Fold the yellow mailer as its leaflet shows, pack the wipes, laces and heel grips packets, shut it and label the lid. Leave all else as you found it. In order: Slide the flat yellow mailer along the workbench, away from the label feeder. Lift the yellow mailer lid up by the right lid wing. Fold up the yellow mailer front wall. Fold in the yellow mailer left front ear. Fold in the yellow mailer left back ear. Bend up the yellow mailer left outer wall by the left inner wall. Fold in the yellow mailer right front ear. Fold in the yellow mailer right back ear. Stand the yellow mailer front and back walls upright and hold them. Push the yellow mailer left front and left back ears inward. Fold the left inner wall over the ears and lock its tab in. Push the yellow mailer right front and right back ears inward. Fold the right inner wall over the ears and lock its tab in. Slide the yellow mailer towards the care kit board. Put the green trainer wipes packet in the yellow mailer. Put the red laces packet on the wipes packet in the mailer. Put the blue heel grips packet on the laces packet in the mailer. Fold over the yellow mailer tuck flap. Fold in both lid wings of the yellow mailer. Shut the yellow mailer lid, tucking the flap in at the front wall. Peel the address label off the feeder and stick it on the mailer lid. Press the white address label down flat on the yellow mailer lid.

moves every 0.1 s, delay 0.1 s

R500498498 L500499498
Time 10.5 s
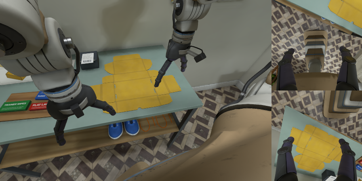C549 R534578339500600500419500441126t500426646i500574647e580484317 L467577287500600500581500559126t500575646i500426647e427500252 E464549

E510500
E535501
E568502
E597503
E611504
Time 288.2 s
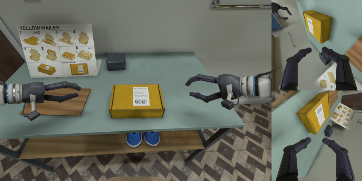C547 R555582329433556550453417531032t500476646i500524646e638541256 L441582326575546547448586499028t500523646i500478647e359541247 E500547

R525495485503505506500 L488493492487484492500
R520496489502504505500 L490494494490487493500
R515496491502503504500 L492495496492490495500
R508497495 L496497497496495497500
L499498498499498499500
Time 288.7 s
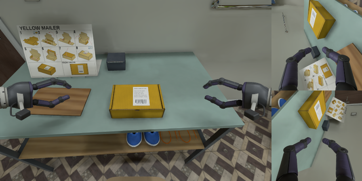C547 R566579323433547557464412530032t500476646i500524646e642536236 L436579324568547556463588470030t500524646i500477647e357537238 E500547

R500499499
hold
hold
hold
hold
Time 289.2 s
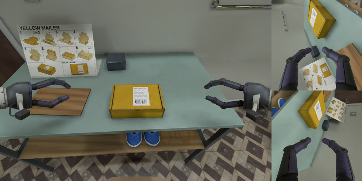C547 R566579323433547557464412530032t500476646i500524646e643536235 L436579323568547556464588470030t500524646i500477647e357537238 E500547

hold
hold
hold
hold
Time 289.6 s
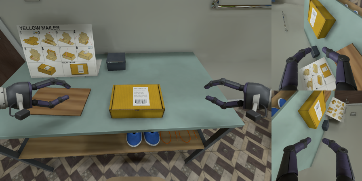C547 R566579323433547557464412530032t500476646i500524646e643536235 L436579323568547556464588470030t500524646i500477647e357537238 E500547

hold
hold
R500499499
done
